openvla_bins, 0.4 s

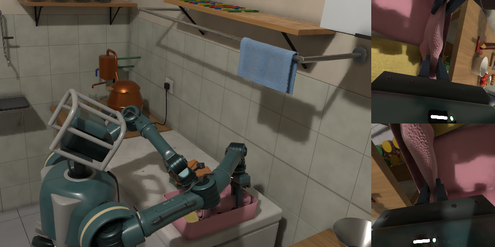R 199 307 1500, 2 98 21, -51 -17 84, 16. L 92 311 1429, 58 78 22, 50 -13 -86, 16. Base. Camera 927, 8 -92 -39

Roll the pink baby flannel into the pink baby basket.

128 135 131 121 129 125 33 128 135 131 127 128 127 34 128 128 128
